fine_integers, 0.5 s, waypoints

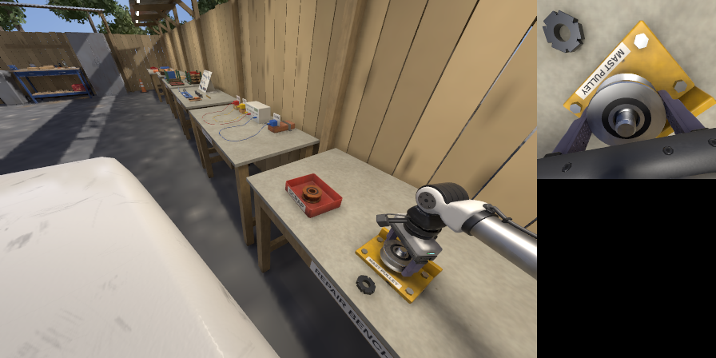R 698 -9 51, 0 -1 -100, 73 69 -1, 83. Base. Camera 234 61 537, 58 56 -59, 69 -72 0
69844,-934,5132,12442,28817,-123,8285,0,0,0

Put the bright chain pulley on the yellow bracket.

69840,-919,4656,12441,28823,-74,10186,-16,9,1
